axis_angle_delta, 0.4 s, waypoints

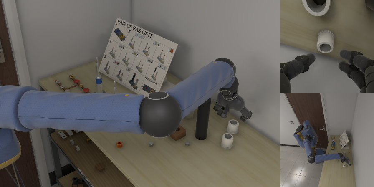R 955 -534 85, 47 16 -87, -30 95 1, 54, tips 0 -39 176, 15 37 178, -15 37 178. Base. Camera -179 -1323 1114, 51 64 -57, 78 -62 0

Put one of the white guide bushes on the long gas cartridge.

position: -0.3 -0.7 -0.4; gripper: 5.4; thumb: 0.0 0.0 0.0; index: 0.0 0.0 0.0; middle: 0.0 0.0 0.0
base: 0.0 0.0 0.0
